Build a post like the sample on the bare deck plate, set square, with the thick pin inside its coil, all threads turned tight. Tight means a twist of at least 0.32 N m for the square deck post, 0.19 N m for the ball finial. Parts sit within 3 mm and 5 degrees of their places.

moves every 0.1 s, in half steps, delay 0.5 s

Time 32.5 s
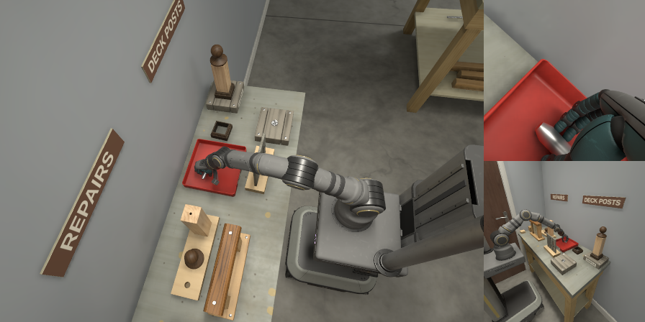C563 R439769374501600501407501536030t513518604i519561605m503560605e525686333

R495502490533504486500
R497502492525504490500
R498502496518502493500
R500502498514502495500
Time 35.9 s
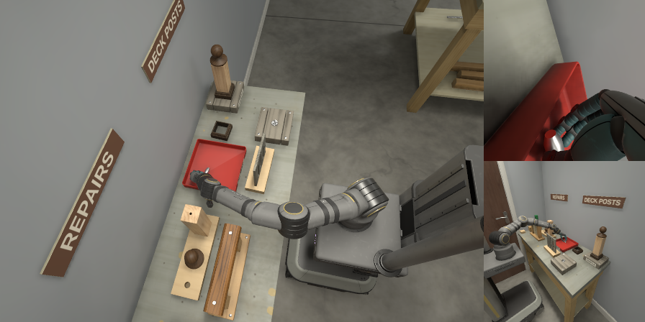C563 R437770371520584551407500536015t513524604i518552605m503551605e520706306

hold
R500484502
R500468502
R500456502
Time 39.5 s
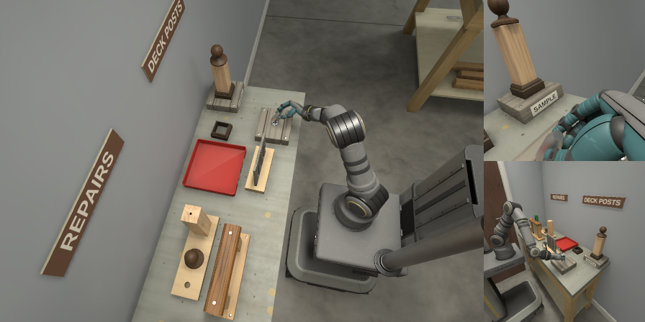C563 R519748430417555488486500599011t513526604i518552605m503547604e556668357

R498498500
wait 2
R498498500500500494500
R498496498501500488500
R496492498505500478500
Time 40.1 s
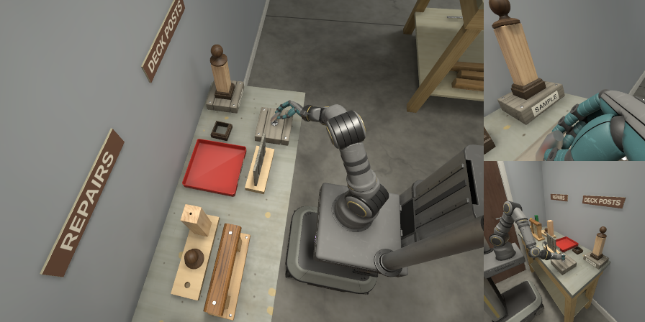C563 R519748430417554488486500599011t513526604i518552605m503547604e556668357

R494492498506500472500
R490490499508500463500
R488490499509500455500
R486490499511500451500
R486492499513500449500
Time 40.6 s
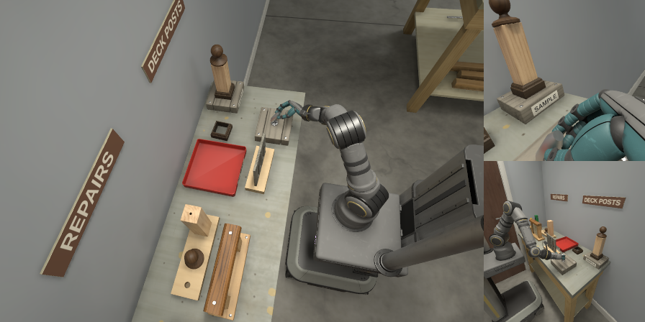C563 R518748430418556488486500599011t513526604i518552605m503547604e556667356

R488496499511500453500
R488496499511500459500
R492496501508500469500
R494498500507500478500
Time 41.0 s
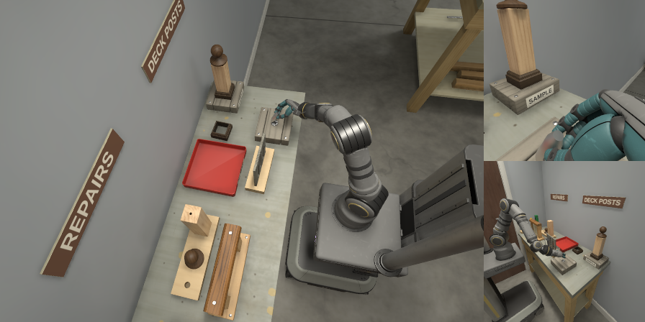C563 R517747429432572491485499599011t513526604i518552605m503547604e558664350

R496498500503500486500
R496500500503500492500
R498500500502500496500
hold
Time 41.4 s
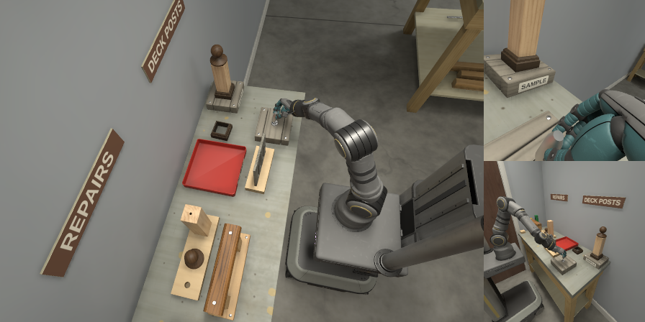C563 R516747429458591497485496599011t513526604i518552605m503547604e559661343

hold
hold
hold
hold
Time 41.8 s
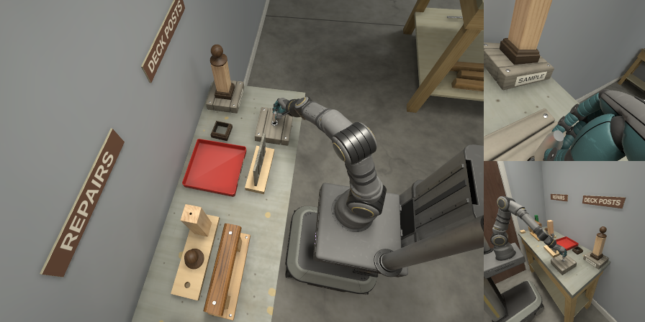C563 R516747429466594500484494599011t513526604i518552605m503547604e557661342

R500500500
hold
hold
R500500500
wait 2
R500502500
R500506500
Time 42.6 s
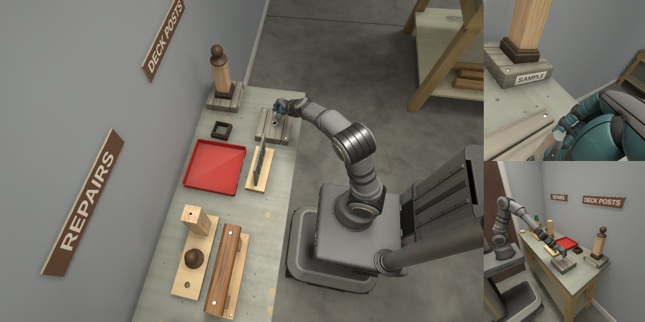C563 R516747429466594500484495599011t513526604i518552605m503547604e557661342

R500510500
R498514500
R500520502
R500526502
R500530500
R500532500
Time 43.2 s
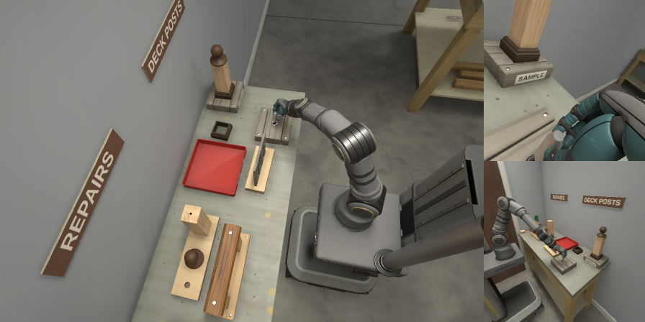C563 R516748429466594500484495599011t513526604i518552605m503547604e557661343

R500526500
R500520502
hold
hold
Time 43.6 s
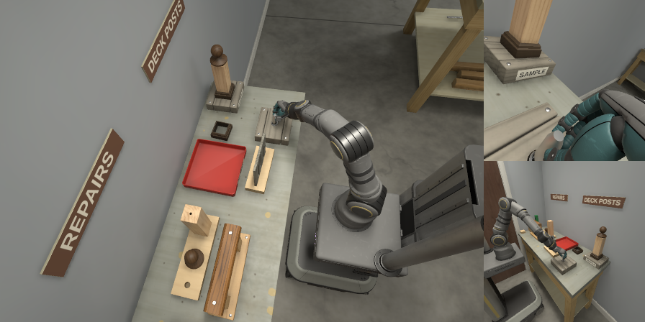C563 R516752430466594500484495599011t513526604i518552605m503547604e556662344

hold
R500500500t502509498i499492497
Rt501503499i500497499
Rt500499500i500501500m500501500
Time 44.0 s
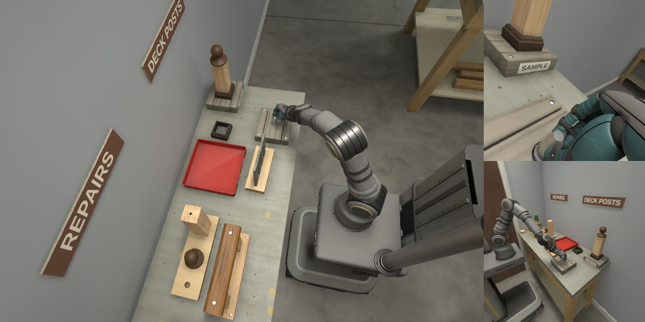C563 R516756430466594500484495599011t513526604i518552605m503547604e554664346

R500498500t500499500i500501500m500502500
R500490500t500498500i500502500m500503500
R502478500t500497500i500503500m500505501
R504466502498498502500t500491500i500508500m500512501
R502454504498492504500t500487500i500513500m500517501
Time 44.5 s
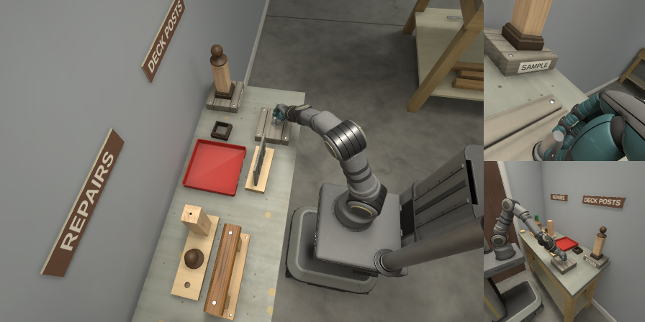C563 R516757430466594500484495599012t513526604i518553605m503547604e553664346

R494438504497480508500t500483500i500516500m500518501
R484422499495468512500t500482500i500518500m500519501
R471404484491454519500t500482500i500517499m500518500
R454396465487444521500t500489500
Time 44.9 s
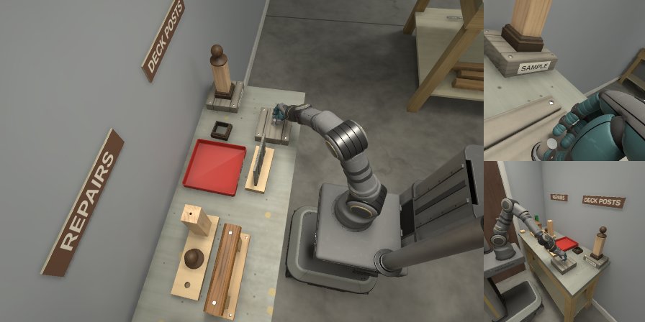C563 R516754430466594500484495599018t513522604i518556606m503551604e556663346

R438396440485442521500i500506500
R424406419483442519500
R415420399483448519500
R410434390485452517500
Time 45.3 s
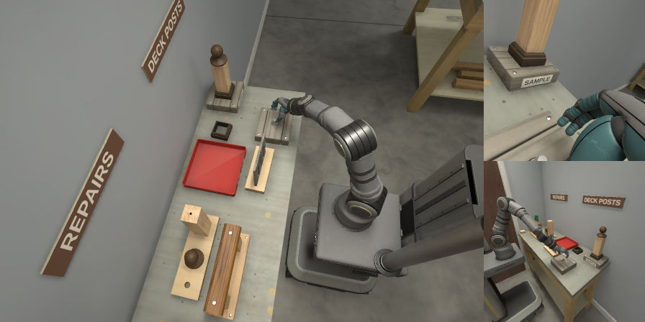C563 R515745430462592495474495597053t512506605i518572606m503571605e559661345

R408446384485458515500
R406454380487460511500
R408462378487464509500
R408468376486466507500
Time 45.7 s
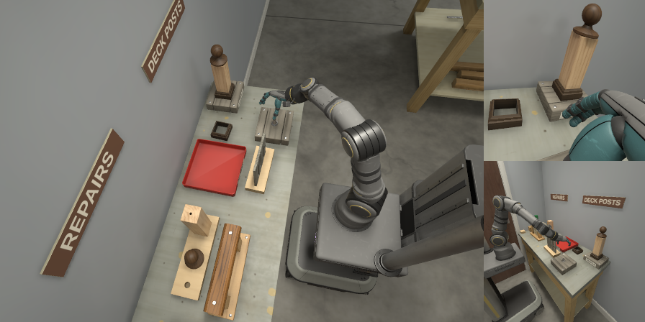C563 R505727420457586474444497583076t512495605i518584605m503583605e563659343

R409474374486468507500
R409478374486470507500
R409484372488472507500
R409486370488474505500
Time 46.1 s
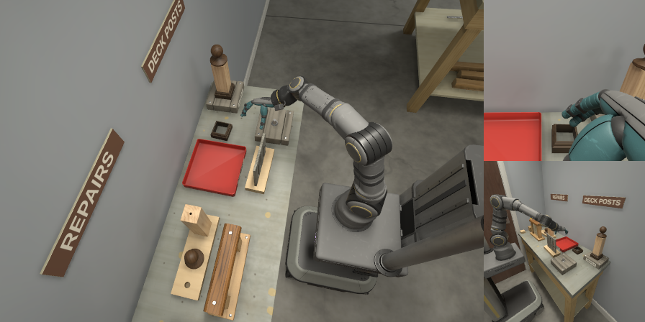C563 R490716400459579455424498565076t512495605i518584606m503583605e565658340

R411492370488474505500
R411496370488476503500
R415504373490478503500
R422510377490480503500
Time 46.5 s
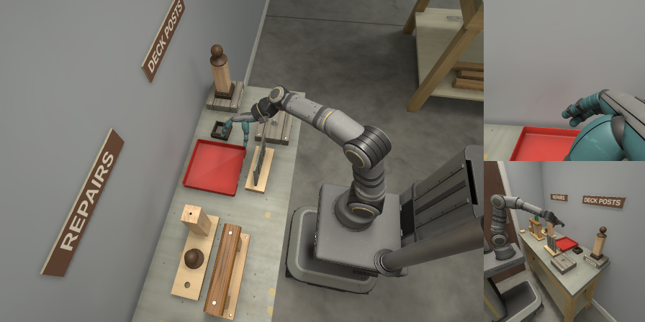C563 R472711374468573440412499547076t512495605i518584606m503583605e562658337

R435518390492482503500
R448524407494486502500
R463528432496492502500e469516484
R477526455
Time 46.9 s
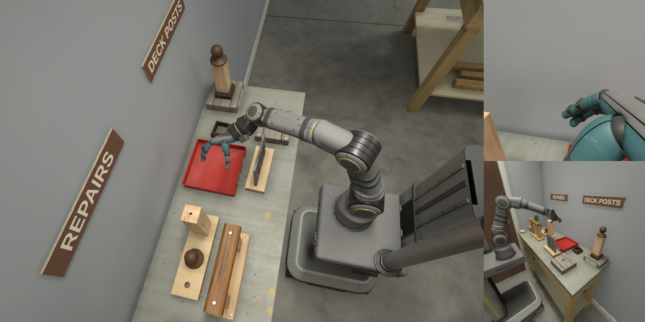C563 R458709353475569432406500534076t512495605i518584606m503583605e557660335

R488518477
hold
R500502500
hold
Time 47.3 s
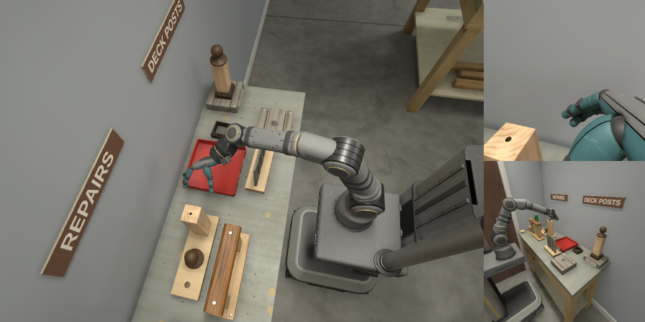C563 R445713331484565426402501522076t512495605i518584606m503583605e548664333

hold
hold
hold
hold
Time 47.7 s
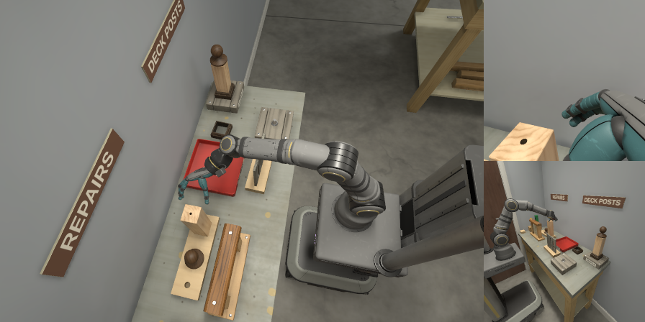C563 R443716327483564425402500522076t512495605i518584606m503583605e547665332

R500498502
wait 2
R497510486500498500500
R494522470
R491534455
R491536453500498500500
R491530458
R494522470
R497512484
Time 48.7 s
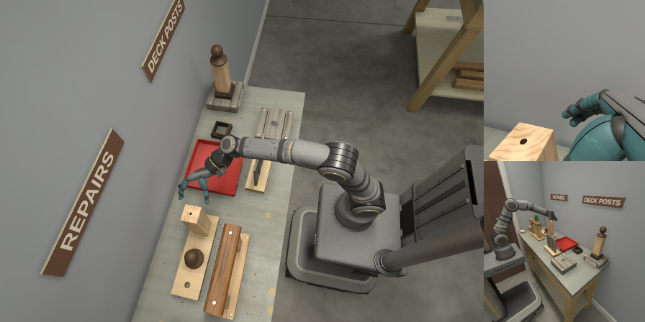C563 R443716327483564425402500522076t512495605i518584606m503583605e547665332

hold
hold
hold
Rt500502500i500498500m500497500
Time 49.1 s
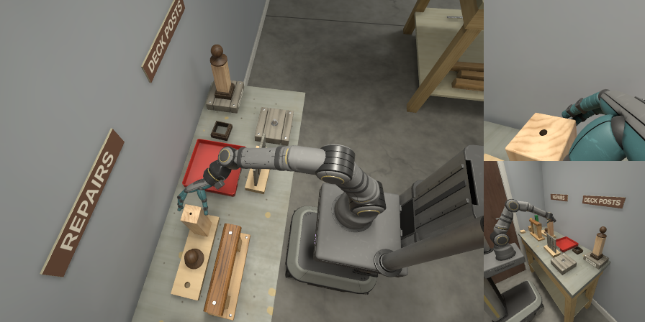C563 R441722318485564425402500520076t512495605i518584606m503583605e545666330

Rt500508500i500493500m500491500
Rt500511500i500489500m500487501
Rt500511499i500490499m500488500
Rt500510500i500490500m500488500
Rt500501500m500499500
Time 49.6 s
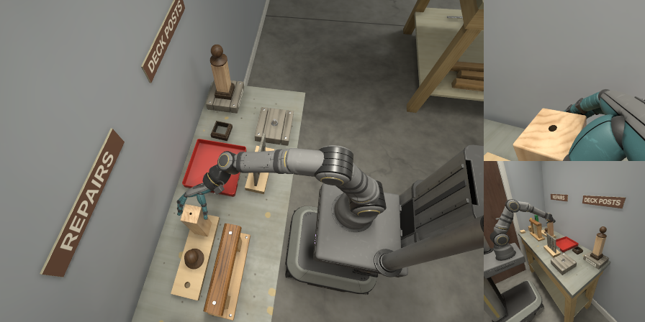C563 R441723316485564425402500520075t512496605i518583606m503583605e544666330

Rt501515499i499493500m501495499
R500496500t502532494i499484498m501491498
R502482502t503543487i499476495m500486496
R506466504t503541488i499475495m500485496
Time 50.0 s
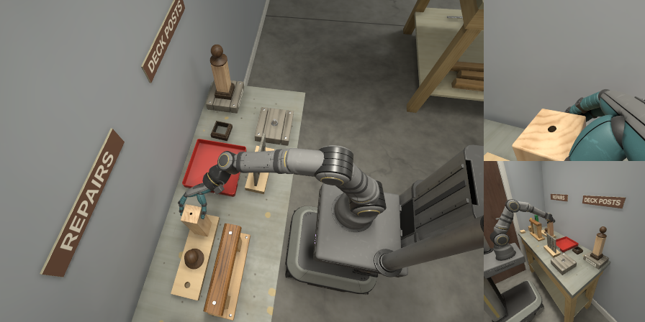C563 R441723316485564425402500520053t513506604i518572605m503571606e544666330

R517454509t505542486i500472493m500482495
R531450514
R546454521
R554460522
R549470521t506541487i499475494m501483496
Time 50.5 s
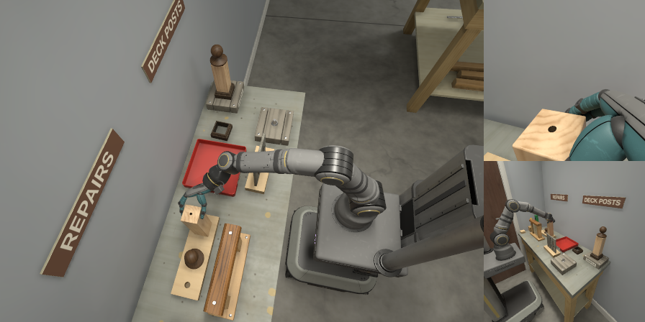C563 R441722316485564425402500520050t511509604i517571606m503571605e545665329

R539480515t506539489i499476495m501484497
R523488511t506537490i499477496
Rt505536491i499478496m500485497
Rt505535491i499479496
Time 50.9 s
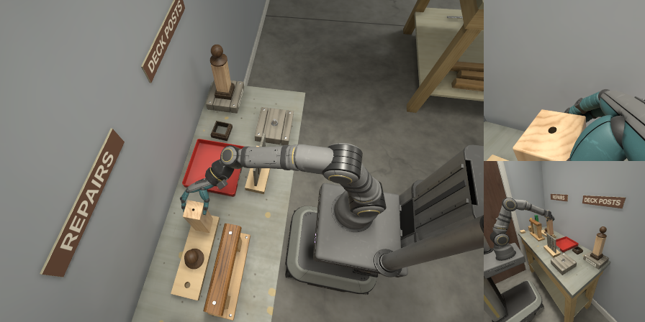C563 R445715318484564425402500520050t511508604i518570606m503571605e550663329

Rt505534492
Rm501486497
hold
B499495500
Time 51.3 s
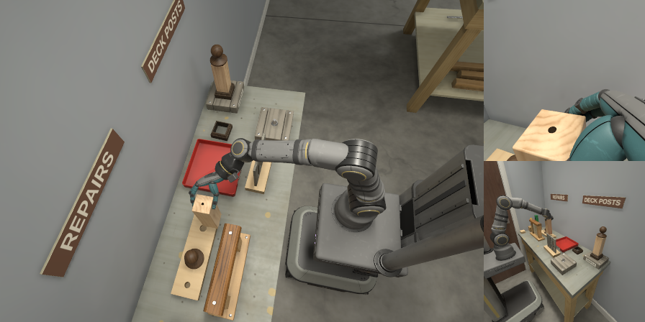C563 R453712321484564425402500520050t512508604i518570605m503571605e557660330

Rt504535491 B498487500
R502496504498500500500t504537490i500477496m500485497 B496477500
Rt504538489i500476495 B495468500
Rt504539489m500484496 B493459499
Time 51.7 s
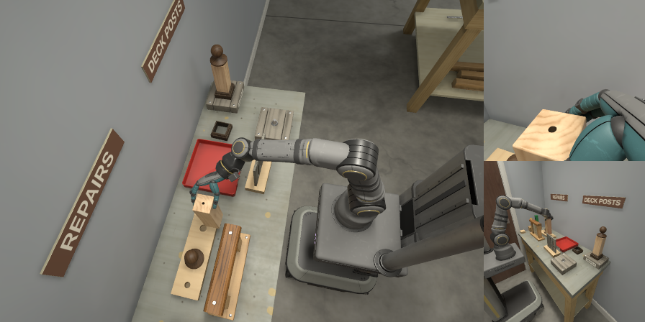C563 R453712321485564425402500520050t513508605i517570605m503570605e557659330

B492451499
B490444499
Rt504538489 B489438500
B489434500
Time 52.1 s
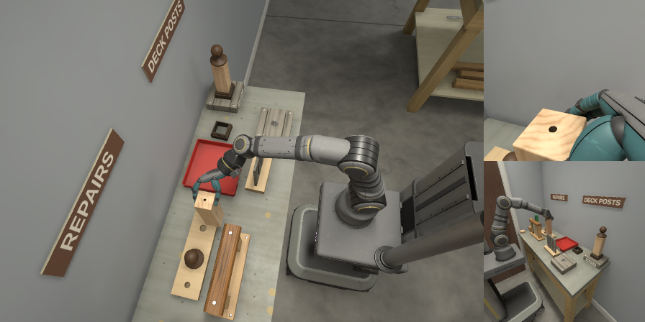C563 R455712327485564425402500520050t513508604i517570605m503570605e560660338

B488431499
B488429499
B488428499
B488428499
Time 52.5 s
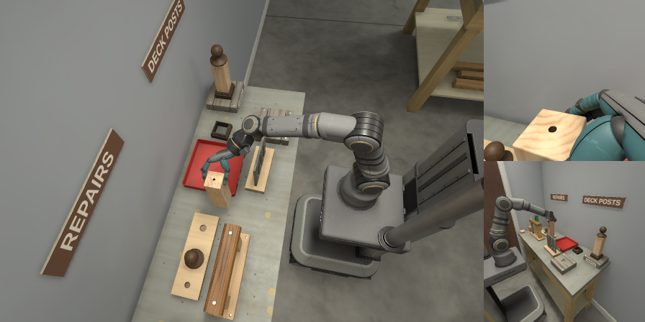C563 R463712347484564425402500520050t513508604i517570605m502570605e568660359

B488430499
B489434500
B490439500
B491445499
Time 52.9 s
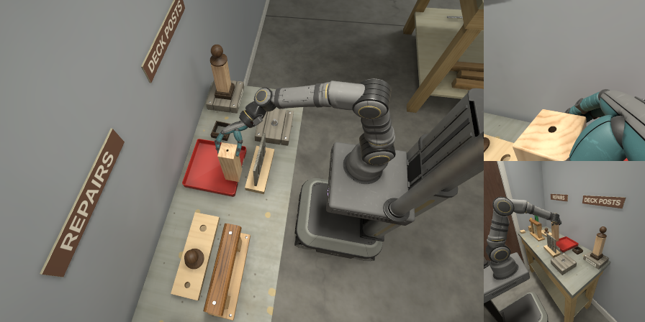C563 R472712370484564425402500521050t513508604i517570605m502570605e576660379

B492452499
B493460500
B494468500
Rt503538490m501485497 B496477500
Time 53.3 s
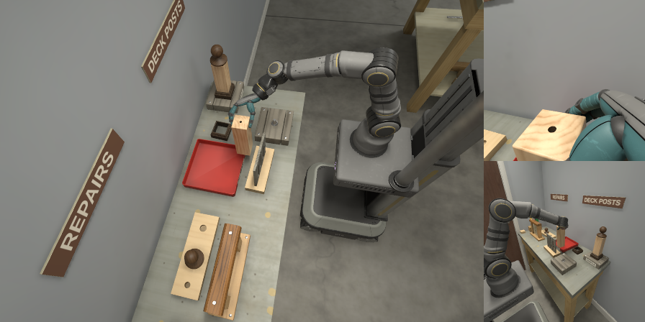C563 R483711398484564425402500521050t513508604i517570605m502570605e587660406

B498487500
hold
hold
Rt505537491i500478496
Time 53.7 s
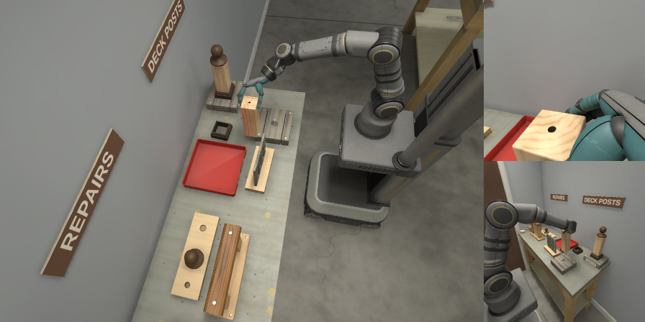C563 R490711418484564425402500521050t513508604i517570605m502570605e595660426

hold
hold
R518490507
R537484512
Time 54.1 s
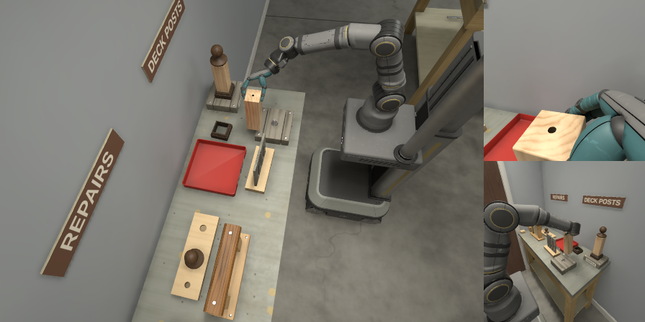C563 R493711424484564425402500521050t511508604i518570605m503571605e597660432

R561476518
R574474523t505538490i499477496
R580478523
R576484521
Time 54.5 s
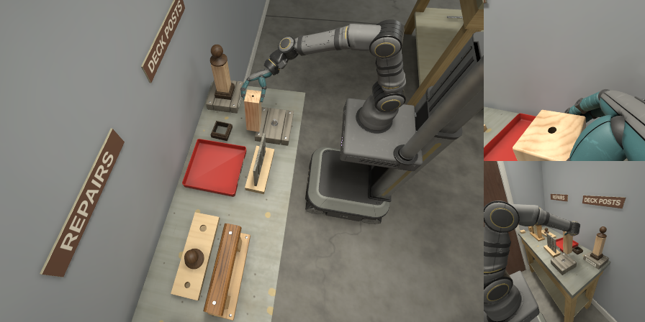C563 R493711423484564425402500521050t511508605i518570605m503571606e597659432

R561496514
R541504507
R522506503
R508502501
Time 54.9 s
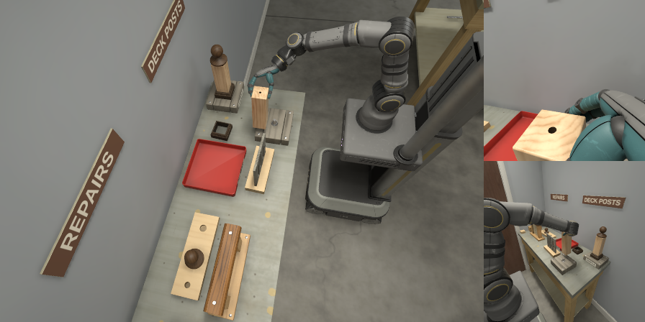C563 R501709426484564425402500521050t511508605i518570605m503571606e605657431

hold
Rt506538489i500477495
R500498502502500500500
hold
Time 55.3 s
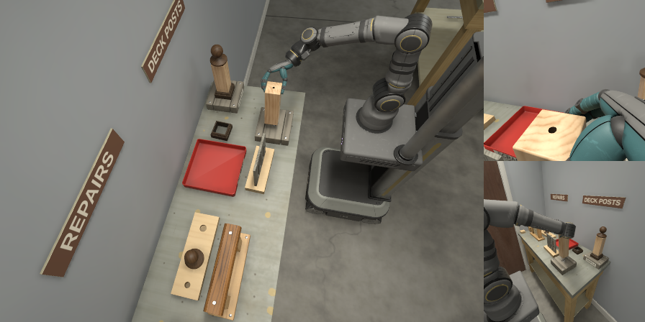C563 R513708428484564425402500521050t511508605i517570605m503571606e616655431

hold
hold
hold
R500496504
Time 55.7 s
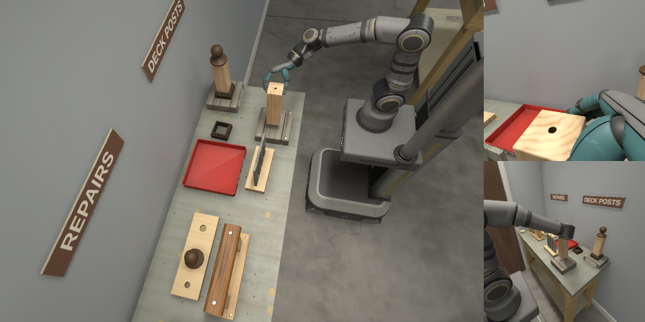C563 R514708428484564425402500521050t512508605i518570605m503571606e616655431

R500498506t504537490
R501498508
hold
R502498506498498500500
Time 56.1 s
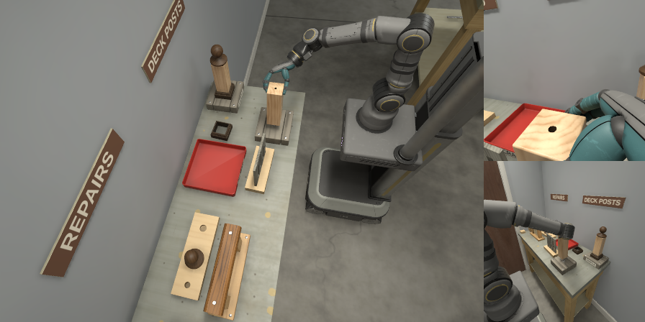C563 R514708428484565425402500521050t513508605i518570605m503571606e616655431

hold
R502498506
R500498506
R502498506
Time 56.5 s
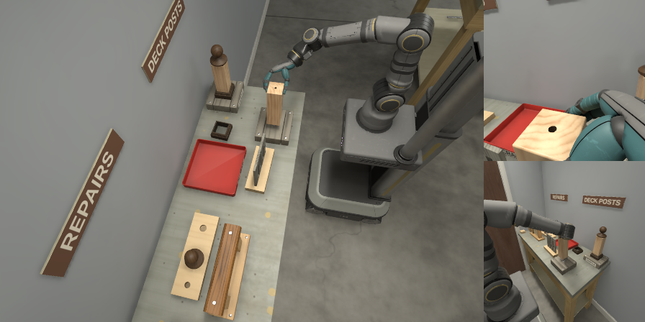C563 R514708429484565425402500521050t513508605i518570605m503571606e616655431

R502498506
R502498506
hold
R500498506
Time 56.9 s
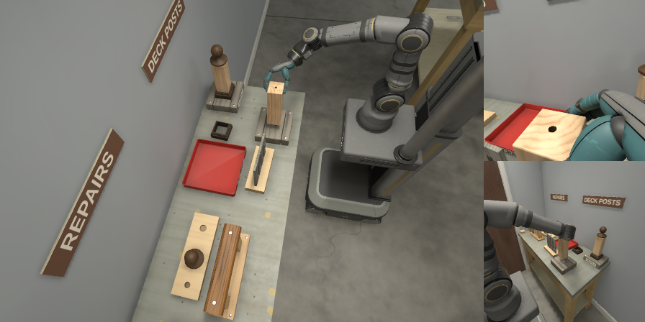C563 R514708429485564425402500520050t513508605i518570605m503571606e615655431

hold
R502500506500498500500
R502504504
R500508504
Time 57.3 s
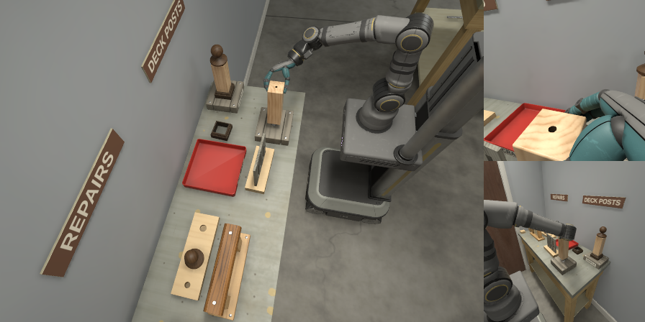C563 R515709430485564425402500520050t513508605i518570605m503571606e615655431

R500510502
R500510502
R500510502
R500510502
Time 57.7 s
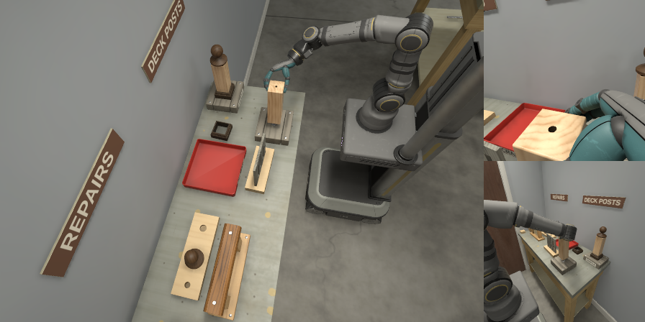C563 R515709431485564425402500520050t513508605i518570605m503571606e615655431

hold
R500504502
Rt503537490i500477496
R500498502
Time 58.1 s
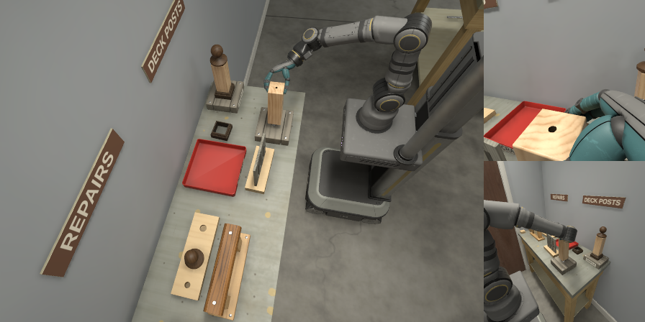C563 R515711431485564425402500519050t513508605i518570605m503571606e614656431

hold
hold
hold
hold
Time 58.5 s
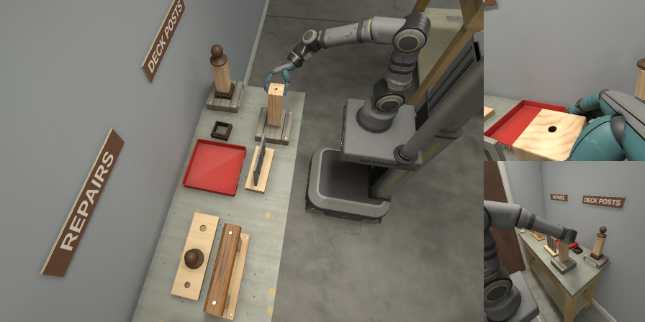C563 R515712431485564425402500519050t513508605i518570605m503571606e613656432

R502498502500502500500
hold
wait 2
R502498502
R502500502500502500500
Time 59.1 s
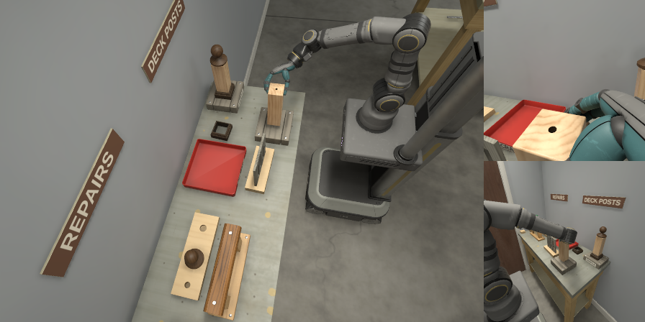C563 R515712431485564425402500519050t512508605i518570605m503571606e613656432

R502504502
R500506502
R500506502
R500504502
hold
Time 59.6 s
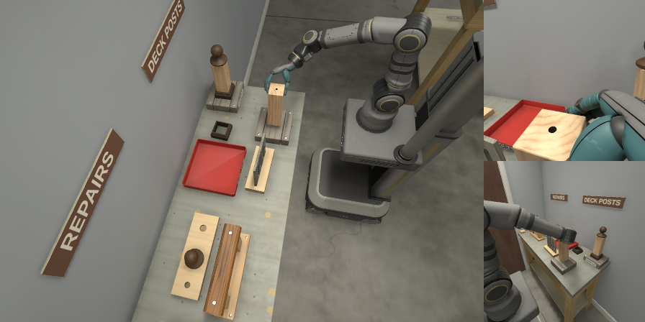C563 R515713431485564425402500520050t512508604i518570605m503571606e614656431

R500496502t503536489i499474495
hold
R502496504
hold
